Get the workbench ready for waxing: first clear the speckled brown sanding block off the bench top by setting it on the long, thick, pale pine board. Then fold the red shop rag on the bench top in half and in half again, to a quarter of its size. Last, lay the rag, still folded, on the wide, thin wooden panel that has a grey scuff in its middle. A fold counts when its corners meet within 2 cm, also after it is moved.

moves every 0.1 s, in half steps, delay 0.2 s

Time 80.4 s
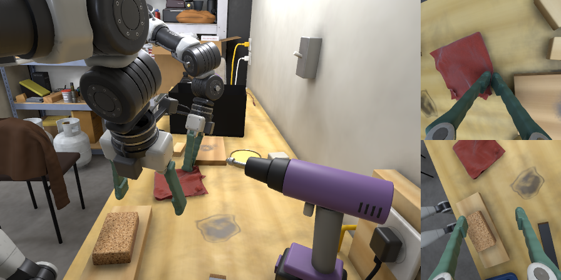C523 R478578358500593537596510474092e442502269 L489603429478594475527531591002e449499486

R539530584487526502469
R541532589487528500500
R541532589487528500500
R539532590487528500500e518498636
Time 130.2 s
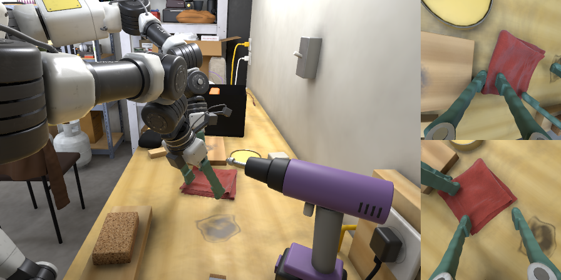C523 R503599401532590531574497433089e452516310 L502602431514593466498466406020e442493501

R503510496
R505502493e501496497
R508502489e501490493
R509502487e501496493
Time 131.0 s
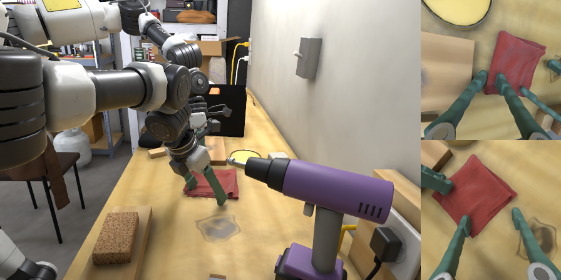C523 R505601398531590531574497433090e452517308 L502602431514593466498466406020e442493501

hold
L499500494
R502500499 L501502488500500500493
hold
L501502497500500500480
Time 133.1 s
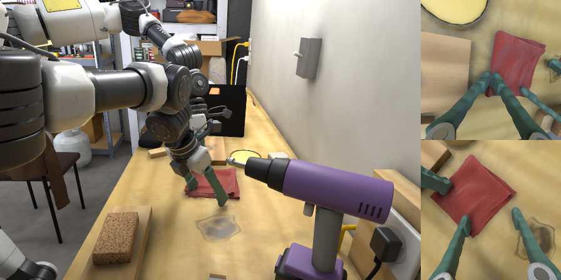C523 R505601398531590531574497433089e452516308 L502603429514593466498466406001e443494500

R507478532507498510500
R509484542511496513500
R509492549513496514500
R509502545512496512500
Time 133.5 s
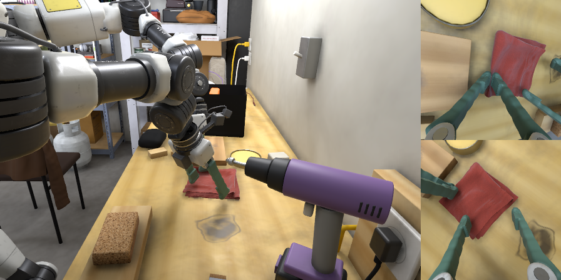C523 R506596402527590535575503434089e453515312 L502603429514593466498466406001e443494500

R506510535509496509500
R503518519
R503518505
R504512500
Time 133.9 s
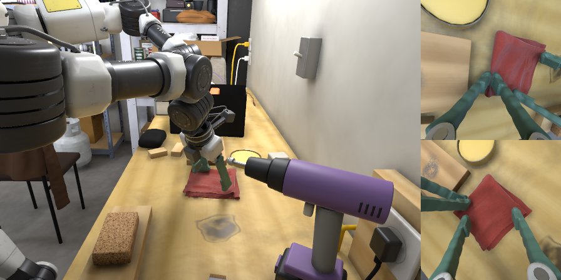C523 R508597411518589542576515437089e452517319 L503603429514593466498466406001e443494500

R507504496
R509500496
R513500496
R513500496
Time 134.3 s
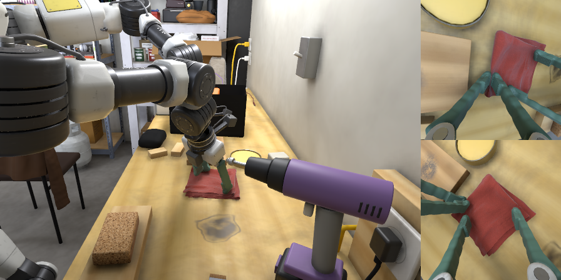C523 R509599411518589542576515437089e452518320 L502603429514593466498466406001e443494500

R513500496
R512500497
R510500497
R504502500
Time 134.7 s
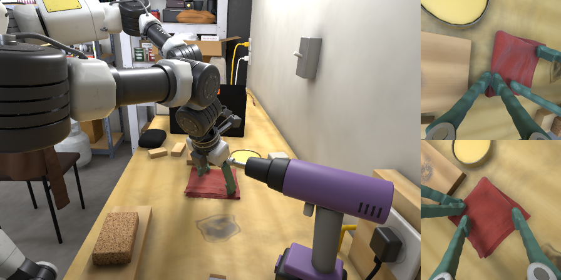C523 R512599410518589542576515437089e452517321 L503603429514593466498466406001e443494500

R500504500
hold
hold
hold
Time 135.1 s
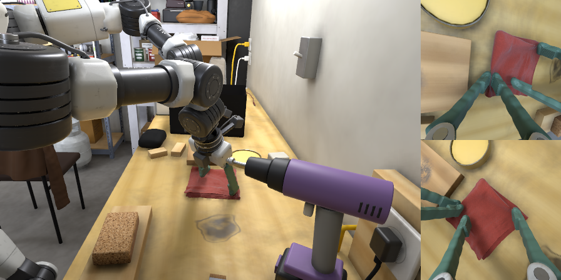C523 R513600410518589542576514437089e452518322 L502603429514593466498466406001e443494500

R500502500501500502500
hold
R500502500500500500494
R500496500499498498500
R499490498499494498500
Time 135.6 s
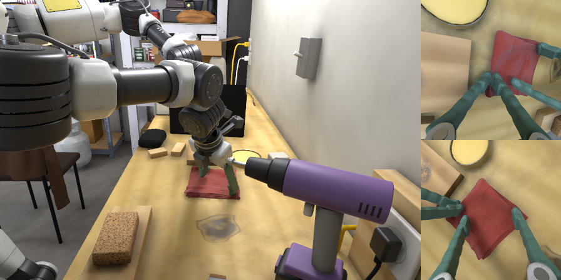C523 R513600410518589542576515437089e452518322 L502603429514593466498466406001e443494500

R498482496498490496500
R495476494497486495500e503476488
R494482492495480494500e502476495
R496492491493474495500e501478506
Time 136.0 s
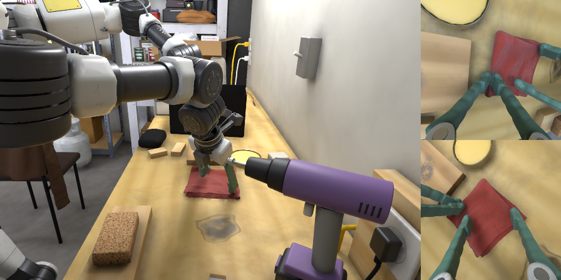C523 R512597409518589542580512441083e452514320 L503603429514593466498466406001e443494500

R494502492491472495500
R495504489489470496500
R493502490489470496500
R493502490492470497500
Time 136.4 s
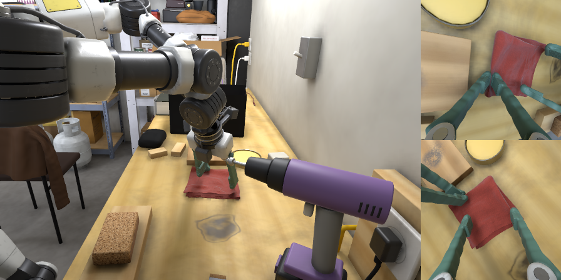C523 R511596407514591540590505457083e453510323 L502603429514593466498466406001e443494500

R493504490492470497500
R493504490492470497500
R495502494495478498500
Re498506510
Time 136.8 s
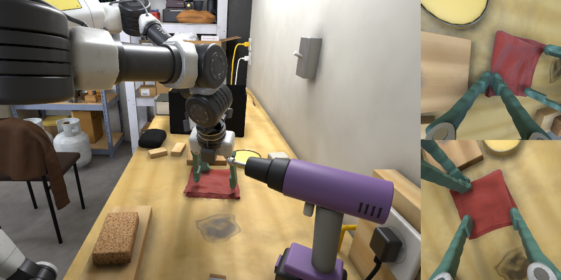C523 R509596405507593536598501480083e452507327 L502603429514593466498466406001e443494500

R500500500e498518505
Re498520505
Re498520505
R499500498497496499500 L500500500500500500522
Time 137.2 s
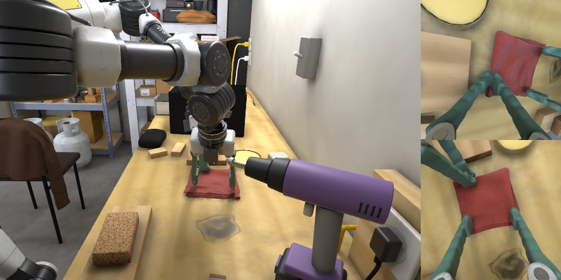C523 R509596404505593535599500486083e452510329 L502603429514593466498466406001e443494500

R495504494496484500500 L500498500
R496502491495474498500 L500494500
R494502492495472498500
R494502492495476498500e493500530
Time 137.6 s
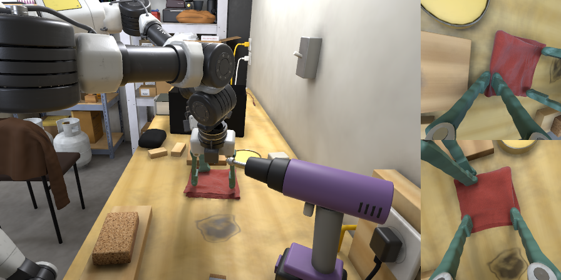C523 R508597403502594534600500495083e451510333 L503602429514593466498466406014e443493500

R497502495497482499500e493504526
R498502496497488499500
hold
hold
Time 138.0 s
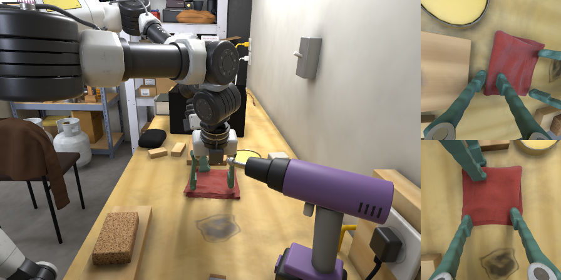C523 R507597402498595531599499511083e450510338 L502602429514593466498466406024e443493500

hold
Re497506504
hold
Re497510508
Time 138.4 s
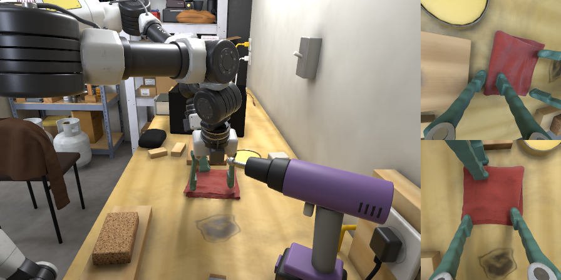C523 R507597402498595530599498513083e450510339 L502602429514593466498466406024e443493500

R498502501
R497512499
R500518500
R502524499
